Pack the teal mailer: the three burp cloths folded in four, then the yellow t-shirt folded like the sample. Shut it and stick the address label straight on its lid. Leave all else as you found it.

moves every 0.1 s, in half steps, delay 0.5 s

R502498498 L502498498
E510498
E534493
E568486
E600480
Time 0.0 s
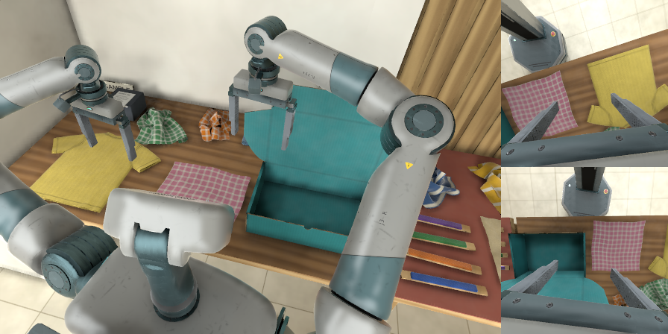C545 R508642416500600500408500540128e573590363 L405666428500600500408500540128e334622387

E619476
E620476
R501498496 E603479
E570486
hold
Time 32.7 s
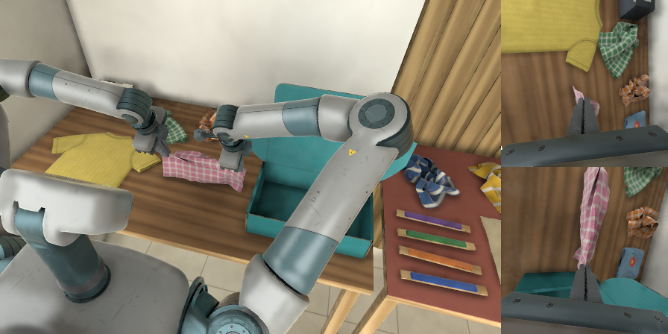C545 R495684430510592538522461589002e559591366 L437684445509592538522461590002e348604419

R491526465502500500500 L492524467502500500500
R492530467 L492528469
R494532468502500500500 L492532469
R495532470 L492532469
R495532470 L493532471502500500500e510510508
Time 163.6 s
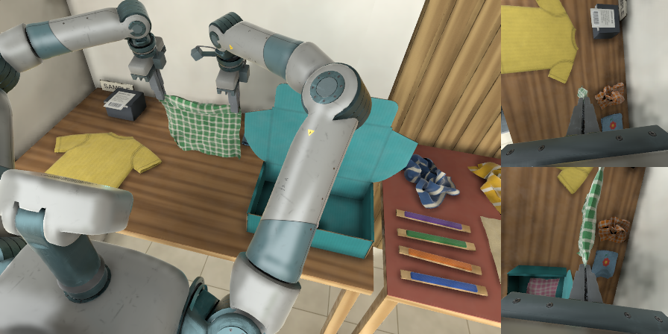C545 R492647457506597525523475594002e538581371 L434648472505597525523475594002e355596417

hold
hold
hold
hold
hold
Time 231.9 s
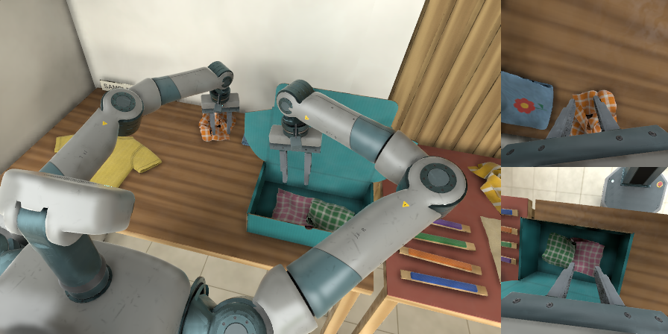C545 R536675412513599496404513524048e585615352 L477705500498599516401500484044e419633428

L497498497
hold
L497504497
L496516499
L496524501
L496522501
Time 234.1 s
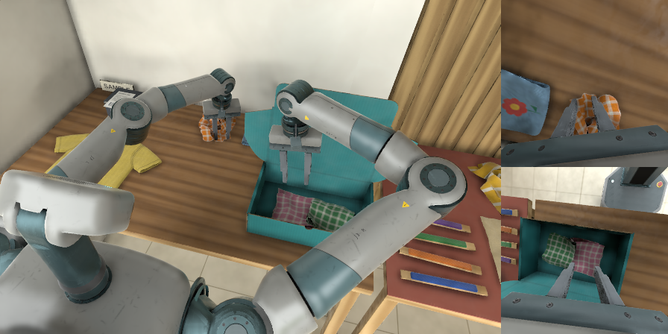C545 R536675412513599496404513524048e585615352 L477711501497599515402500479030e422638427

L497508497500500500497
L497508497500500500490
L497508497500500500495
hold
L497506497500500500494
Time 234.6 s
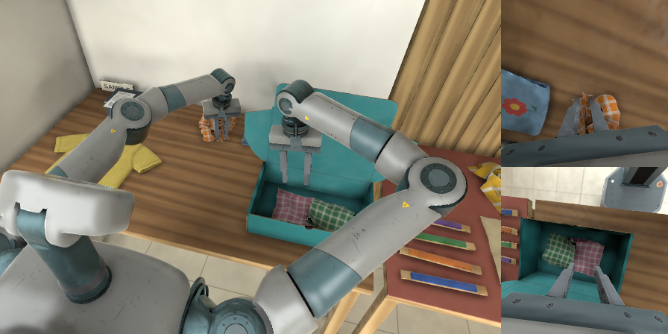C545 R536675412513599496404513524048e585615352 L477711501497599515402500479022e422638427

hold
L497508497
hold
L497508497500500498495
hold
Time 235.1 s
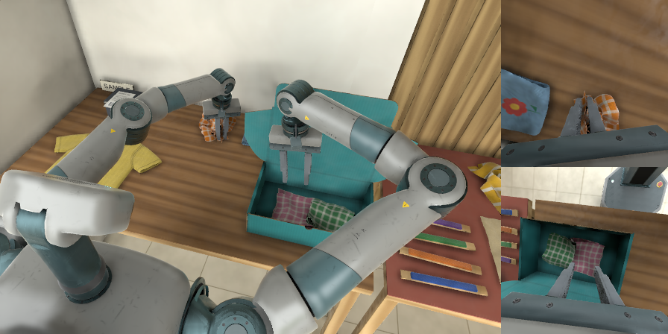C545 R536675412513599496404513524048e585615352 L477711501497599515402500479008e422638427

hold
hold
L497506497
L497506497500502500490
hold
hold
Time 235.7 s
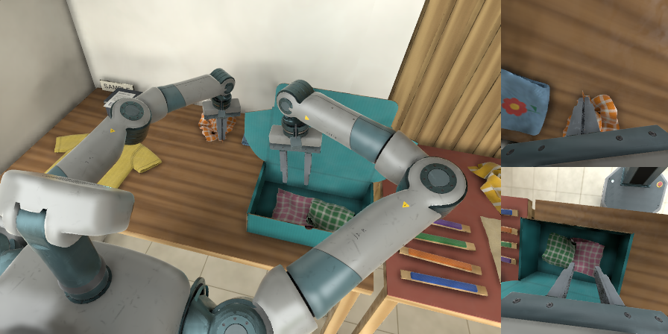C545 R536675412513599496404513524048e585615352 L477711501497599515402500479002e422638427

L497506497500500500500
hold
hold
L499490494502500500500
L498480492503500497500
L498470490
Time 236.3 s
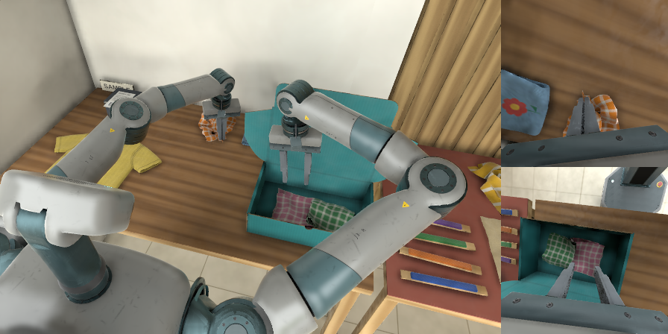C545 R536675412513599496404513524048e585615352 L477711501497599515402500479002e422638428

L496462484505502497500
L494462477505508497500
L492460467507514496500
L489462453507520494500
L486460442507522494500e426442508
L482460434505522495500
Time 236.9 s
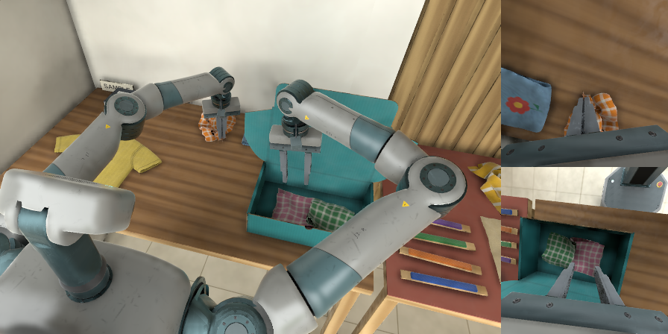C545 R536675412513599496404513524048e585615352 L477707500498599517402501479002e417634429

L480462429505522497500
L478464429505524497500
L478464429508528498500
L475464430508530498500e432458490
L470466429508530498500e433458488
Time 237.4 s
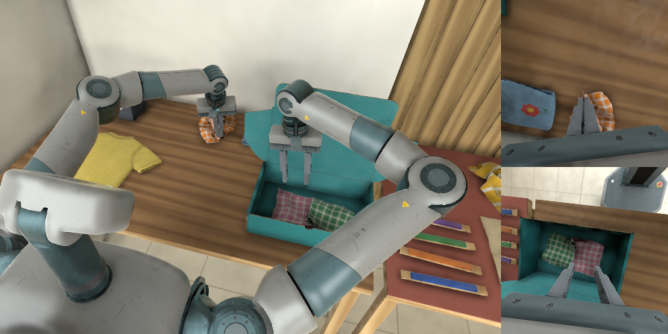C545 R536675412513599496404513524048e585615352 L475699491503597523400505492002e401621430

L468466428508528498500
L463466427508528498500
L461466423508530498500
L456470422508530498500
L455470418508530498500e423474480
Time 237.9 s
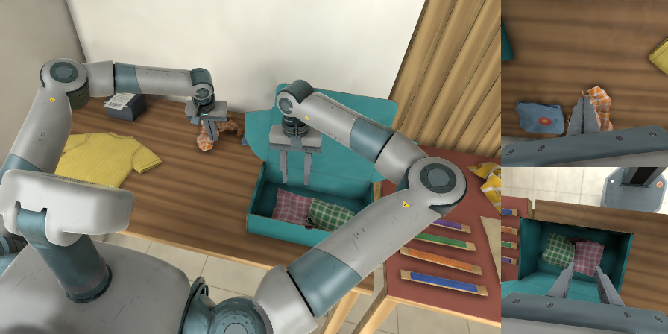C545 R536675412513599496404513524048e585616352 L471692476510596527401507512002e385611428

L456472422508528498500e429476478
L467478442506520499500
hold
hold
hold
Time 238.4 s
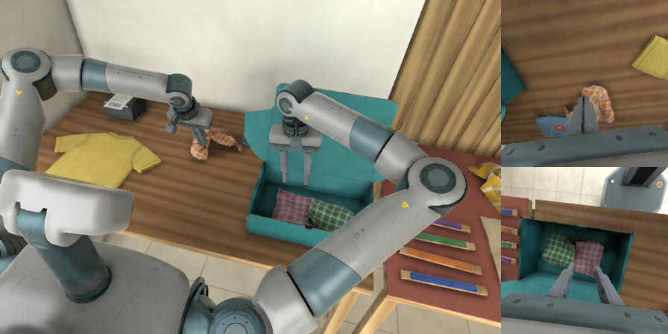C545 R536675412513599496404513524048e585616352 L463686461518593531406507533002e369604424

hold
hold
hold
hold
hold
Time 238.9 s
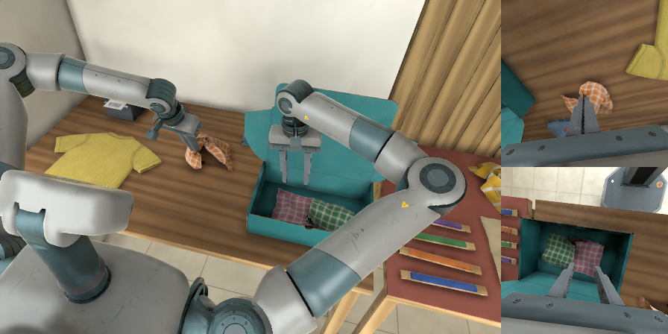C545 R536675412513599496404513524048e585616352 L459683454521593531409507541002e363601422

hold
R480496501502504501500 L483500490500510500500
R460494506503508503500 L469500481500518500500
R444492508503510503500 L456502474500524500500
R436492509503512503500 L452502473500526502500
R435494512503512505500 L452504473500526502500
R435496512503512505500e469486534 L454502472500526502500
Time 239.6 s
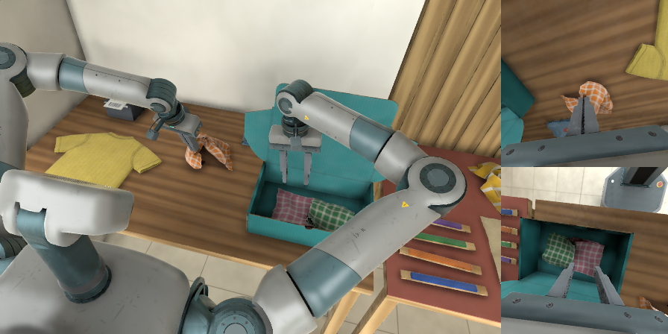C545 R536675412513599496404513524048e585615352 L459683453521593531410506542002e362601422

R435496514503512505500 L454502472500526502500
R433498512503512505500 L454502472500528502500
R431500513504514507500 L454502472500528502500e445514485
R430504515504516509500 L456502472500526502500
R430506517507516511500 L456500472500524502500
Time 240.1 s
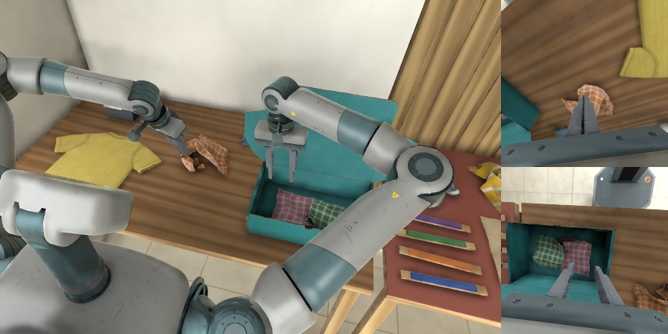C545 R524674414509600498406510532048e580613358 L449684448526593527419506558002e349604420

R428512518507518511500 L456500470500524500500
R426516518507518511500 L454500470500526500500
R422520519507518511500e466504537 L454500470502526500500
R420522520507516511500e466506537 L454500472502526501500
R426522518505516511500e465504535 L458500471500524502500
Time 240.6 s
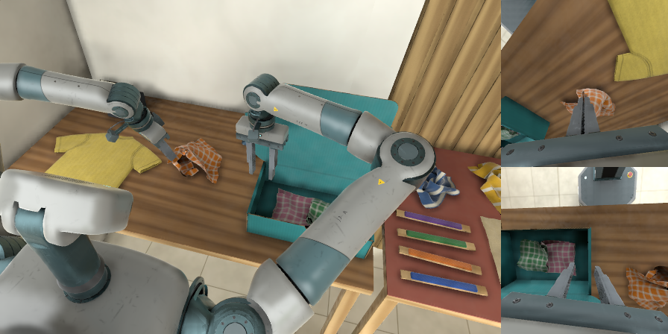C545 R509675418504600500409504542048e573611365 L440685442530593522431504573002e337607417

R447516511 L470498480
L485500487500508500500
R492502500502502501500
hold
L501498498
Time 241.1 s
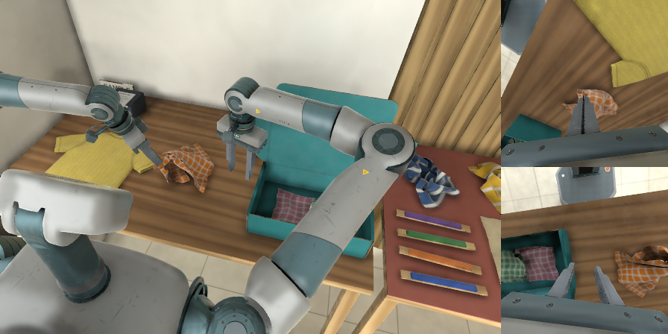C545 R492679422497600504416495554048e566612373 L430685436533593517447503585002e325612412

hold
hold
hold
R503500497 L504498499
hold
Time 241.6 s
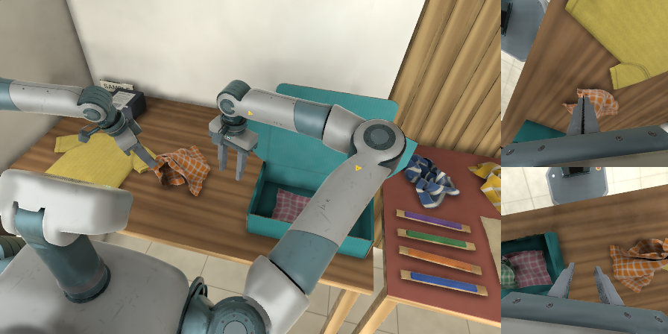C545 R490680423496600505417494555048e565612374 L428685435534593516449503586002e323613410

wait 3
R484504504499516502500 L500498498501504498500
R471510509497532505500 L500498498501508496500
R458516514495544505500 L500498498503510495500
R457518517495546505500 L500498498503510495500
R457518517495548505500 L499498496503510495500
R458520514497548505500 L499498496501512494500
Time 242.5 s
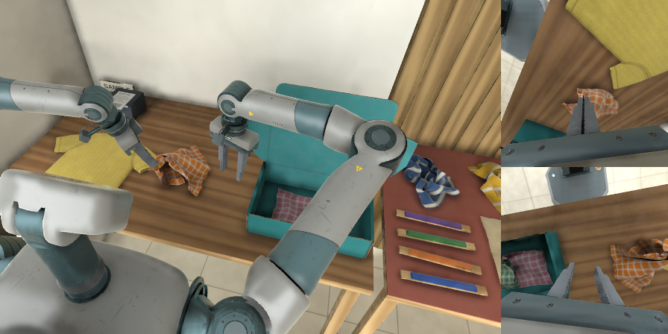C545 R490681423496600505417493556048e565612374 L429685436534593516449503586002e323613411

R460522514497548505500e468498522 L499498496501512494500
R462522513497546505500 L500498498502510493500
R464524513497546505500 L501496498503510495500
R466524512497544503500 L501496498503508495500
R466528512496544501500 L501498498501508496500
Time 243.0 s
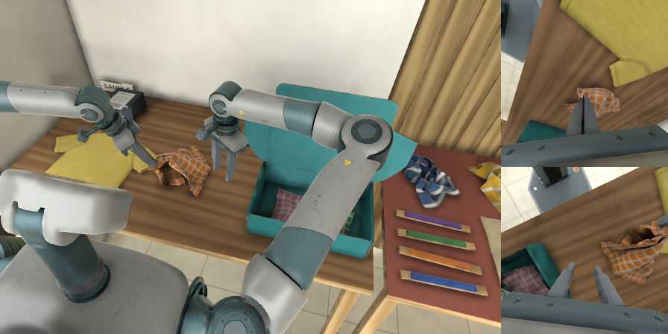C545 R482684426494600503438493579048e558612380 L429685436538591515455504589002e320616409

R466528512496542501500 L500500498501506496500
R464530513496542501500 L500500498501508496500
R468530512496542501500 L500498498501508496500
R470532512496542501500 L501496498501508496500
R472532511496542501500 L501496498501508494500
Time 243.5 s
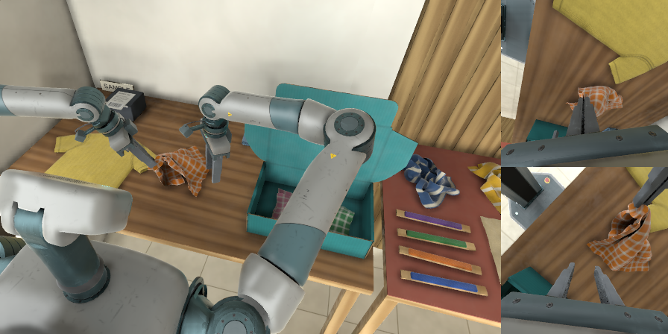C545 R474690430492600503468495595048e551612385 L428685435543589514462504592002e317619408

R475534508496542501500e467506518
R479532507498542500500e471508517 L501498498501506496500
R481532505498532500500e473510517
R484532504500522498500 L501498498500504498500
R486534503500516498500
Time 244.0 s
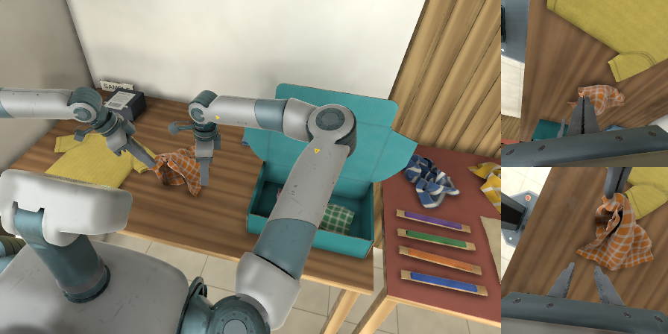C545 R467696433493600502499498600048e543614390 L428685436546588511467505594002e315621407

R490532502500512498500
R494522501
hold
hold
hold
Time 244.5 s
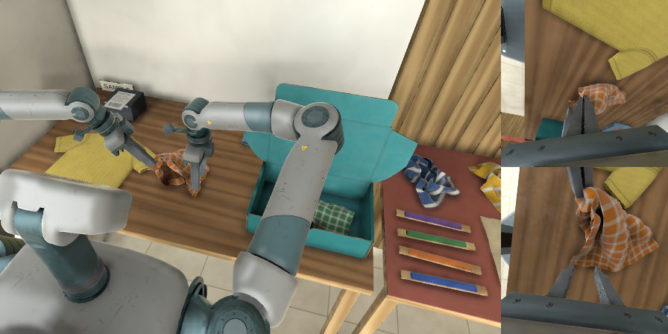C545 R462704434494600501523500597048e538615393 L428685436549587510470506595002e313623407

R501498498500500500500
hold
R499504496
R494514491
R491524490
R494530491
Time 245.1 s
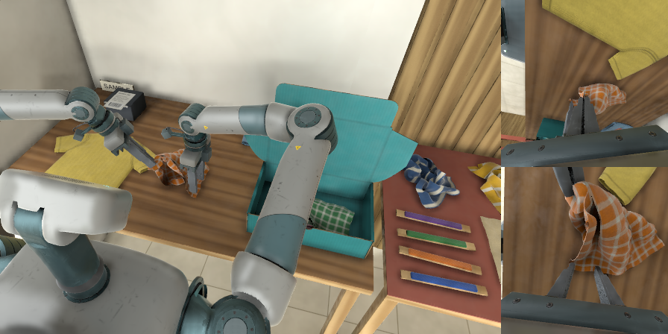C545 R461707435494600501527500596048e536617394 L428685436549587509471506595002e313623407

R497528495
R500522498
hold
R501514498
R501512498
R501510498
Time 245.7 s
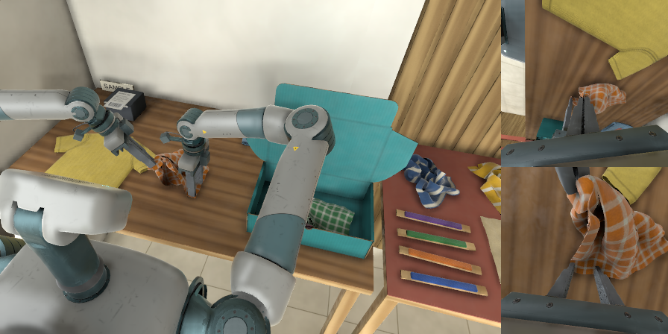C545 R460711434495600502527500596048e535619395 L428685436549587509471506595002e313623407

R501508498500500502493
hold
R501506496
hold
R501506496500500500492
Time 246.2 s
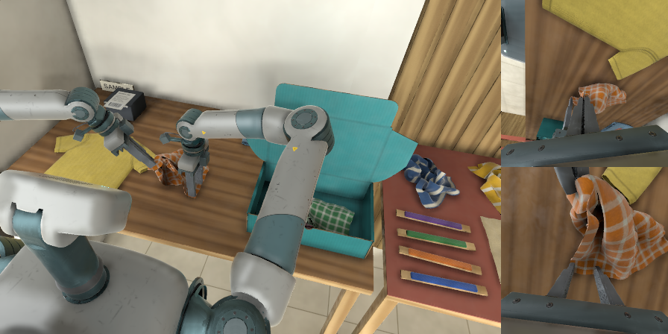C545 R460711434495600501527500596048e535619396 L428685435549587509471506595002e313623407

hold
R501508498
hold
hold
R501506498
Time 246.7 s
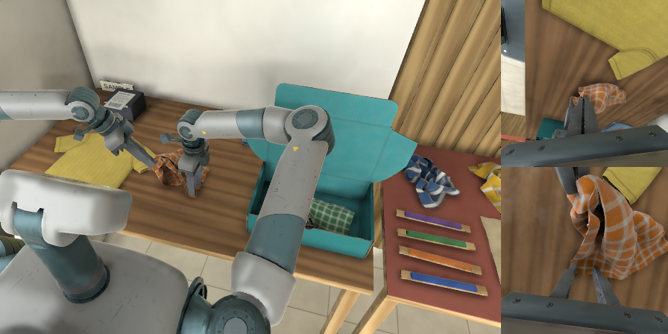C545 R459711434495600502527500596034e535619395 L428685436549587509471506595002e313623407

hold
R501508498
hold
hold
hold
hold
hold
hold
hold
hold
R501506498
hold
R501508498
hold
hold
hold
hold
hold
hold
hold
hold
R501506498
hold
R501508498
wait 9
R501506498
hold
R501508498
hold
hold
hold
hold
hold
hold
hold
hold
R501506498500500502491
hold
R501508498
hold
R501508498500500500492
hold
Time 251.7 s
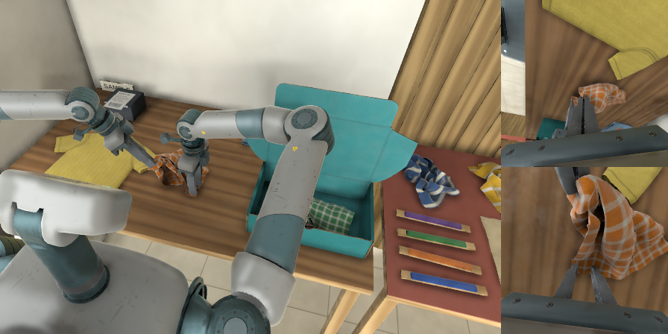C545 R459711434495600502527500596026e535619396 L428685436549587509471506595002e313623407

hold
hold
R503508497500500500493
hold
R503506497500500500497
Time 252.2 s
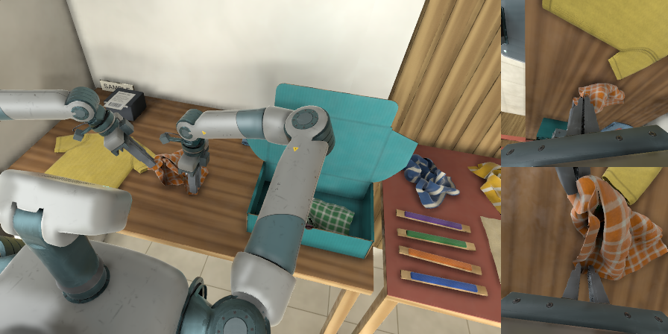C545 R459711434495600502527500596017e535619396 L428685435549587509471506595002e313623407

hold
R503508497
hold
hold
hold
hold
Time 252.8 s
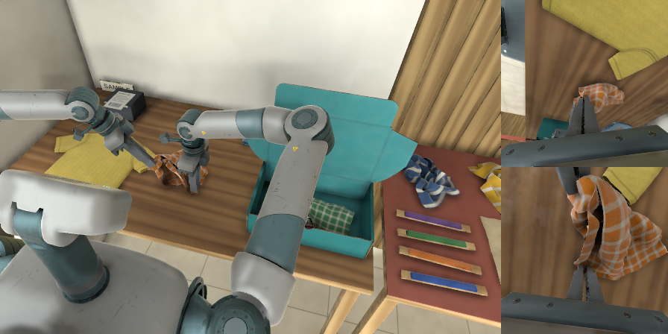C545 R459711434495600502527500596007e535619396 L428685436549587509471506595002e313623407

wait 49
R501502498
R503504497
hold
R503502497
hold
hold
hold
R501498498
hold
hold
hold
R501498498500500500507
hold
hold
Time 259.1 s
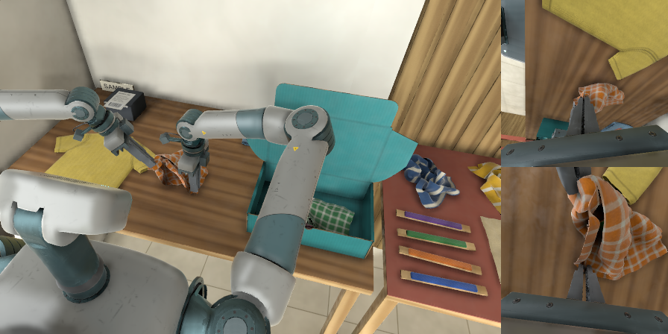C545 R459711434495600502527500596006e535619395 L428685436549587509471506595002e313623407

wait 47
R501500498500500500493
R501500498500500500493
hold
hold
hold
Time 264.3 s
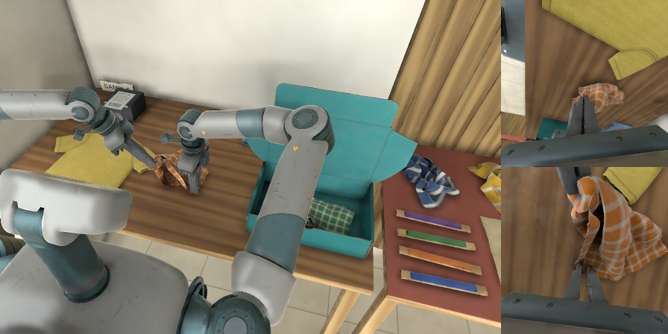C545 R459711434495600501527500596013e535619395 L428685436549587509471506595002e313623407

R501500498500500500490
hold
R501500498
hold
hold
hold
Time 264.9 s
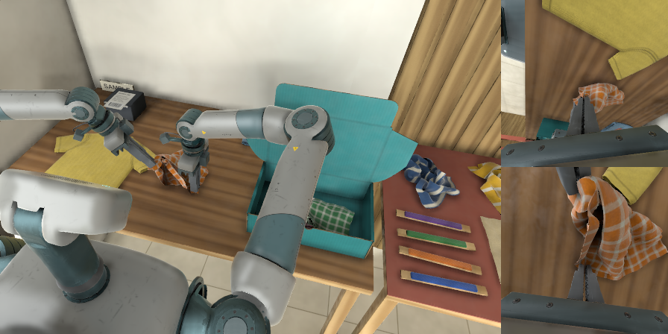C545 R459711434495600501527500596002e535619395 L428685436549587509471506595002e313623407

hold
R504494499 L502496500505502503500
R506486499 L500494502506506507500
R508476498 L501492504509508510500
R508466498502498500500 L499490506509510510500
R508458500 L500488508509510510500
R510452500502498500500 L497484513509510512500
R516448500504498499500 L496482516510510514500
R523440503506498499500 L495478520512514516500
R532430505508498498500 L494474524514516517500
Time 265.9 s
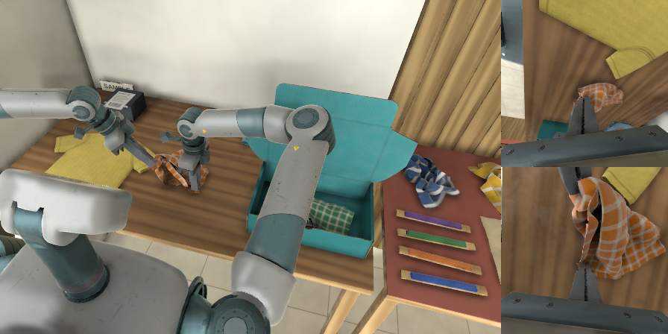C545 R460709434495600501527500596002e536617395 L428685436546588511474502596002e315621408

R539424507508498498500 L493470529515518519500
R542420510510498498500e525456467 L494466532515518519500
R542422512510498498500 L494462534515518519500
R539424515509500496500 L496460536513516519500
R537428518509500494500 L498460535511514520500
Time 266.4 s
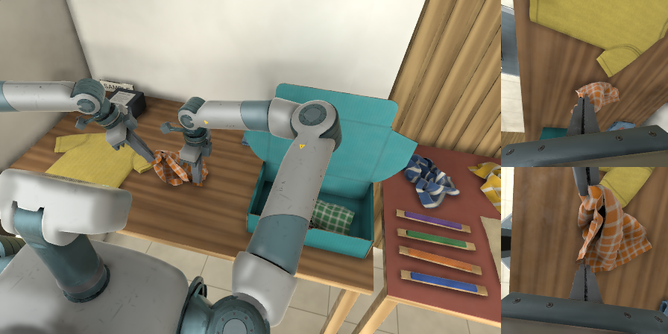C545 R463698434495600504526497597002e539611391 L427681440539591513482493598002e319617410

R538430522509500494500 L503456536509514518500e546462511
R539432525509500494500 L503454538509514518500
R538434528508500492500 L506452540509514518500
R536434530510500491500 L506452540509512518500
R532438531510502491500 L508452539509512518500
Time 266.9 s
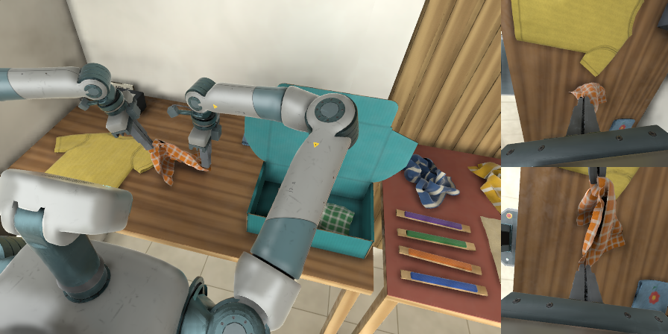C545 R471682437497599510525491596002e544603384 L426674447528594518496482598002e326611412

R528440532511502493500 L507452537508512517500
R526444531 L509452537508512515500
R522446532507500496500 L509454537505508511500
R520448530 L509456535504506509500
R520450530506500499500e489486497 L507456535504504507500
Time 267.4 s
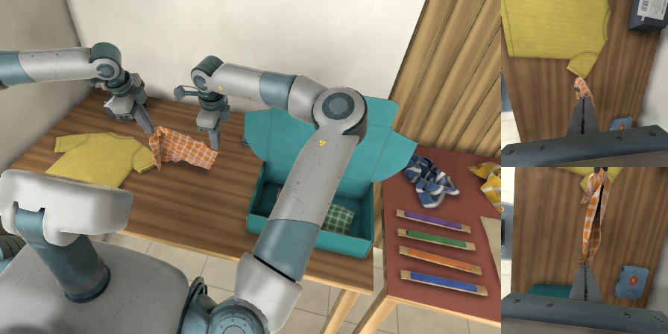C545 R479669443502599516524483596002e545597380 L426665456518596521509477597002e335603413

R518452531506500499500 L508456533504506507500
R518454531506500499500 L508456533504506507500e540480505
R516458533505500497500 L508458533504506507500e540480505
R516462531 L508460531504504507500
R512472522504500499500 L505472521
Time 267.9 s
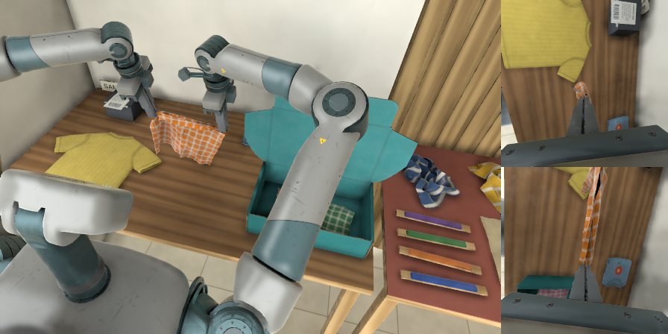C545 R484657450505598521524478595002e543593379 L428656464510597523518475595002e344599415

hold
hold
hold
hold
hold
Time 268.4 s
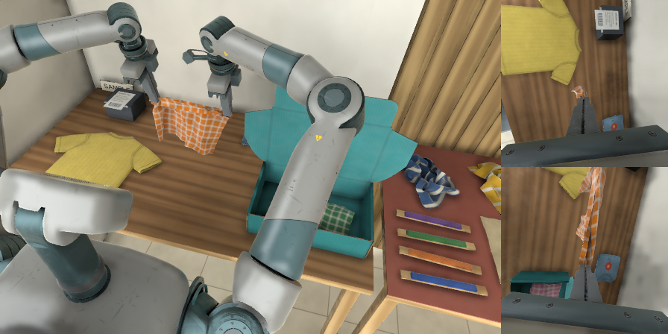C545 R487648458506597524524475594002e540591379 L430647471507597525523474594002e351595416

hold
hold
hold
hold
hold
